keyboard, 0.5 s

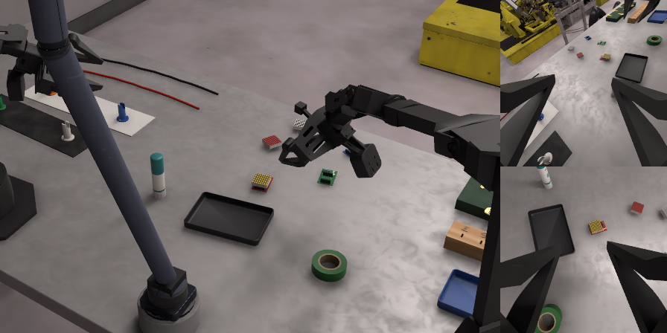R 88 753 1049, -47 79 39, 56 -8 83, 54. L -278 664 1166, 85 48 22, 12 23 -97, 66. Camera 905, 1 60 80, 100 -1 0

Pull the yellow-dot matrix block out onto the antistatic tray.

R> a27 f73 w78 k6 q15 l4
